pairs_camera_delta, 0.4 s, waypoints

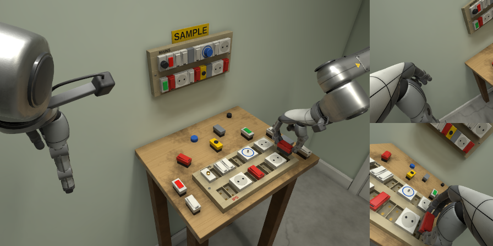R 317 65 776, 2 80 60, -55 -49 67, 40, tips 14 22 134, 26 77 135, 7 78 135, -11 47 60. L -202 59 413, 3 80 60, 56 49 -67, 104, tips 9 10 133, 25 -112 135, 6 -113 135, -11 -113 131. Base. Camera 605, -2 -80 -60

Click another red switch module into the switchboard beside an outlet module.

R: position x=+1 y=+24 z=+18 rotation rx=-0.1 ry=-0.3 rz=-0.3 grip=-15 thumb thumb_x=+3 thumb_y=+33 thumb_z=-10 index index_x=-2 index_y=-17 index_z=-4 middle middle_x=-1 middle_y=-16 middle_z=-5 ring ring_x=+0 ring_y=-1 ring_z=+0 | L: position x=+0 y=+0 z=+0 | base forward=+0 left=+1 turn_left=+0.0
